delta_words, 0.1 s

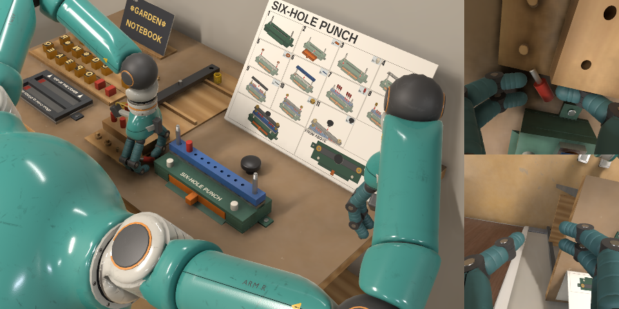R 230 696 665, 0 100 0, -86 0 51, 40, tips 0 -29 146, 12 28 146, -12 28 146. L -176 909 1073, 0 100 0, 54 0 84, 30, tips 0 24 130, 12 -23 130, -12 -23 130. Base. Camera 909, 0 64 77, 100 -1 0

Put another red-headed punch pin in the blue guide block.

R right 0 open 1t500500500i500500500m500500500 L right 0 close 1t500501500i500501500m500500500 B500500500
